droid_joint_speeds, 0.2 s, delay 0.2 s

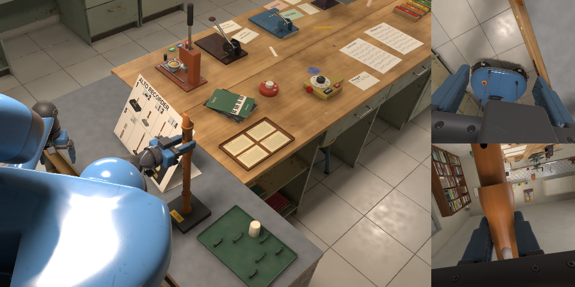R joints 0 2 126 -59 -68 43, 529 -396 395, 58 -80 -14, 81 58 1, 32. L joints -16 41 68 0 -110 16, 634 55 219, 0 0 -100, 0 -100 0, 94. Torso joints 755. Base. Camera -480 -320 1409, 70 -12 -71, -10 -99 6

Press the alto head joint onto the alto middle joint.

[0.00, 0.01, 0.04, 0.00, -0.02, -0.05, 1.00, 0.00, -0.01, 0.01, 0.00, 0.00, 0.00, 0.00, 0.001, 0.000, 0.000, 0.00]
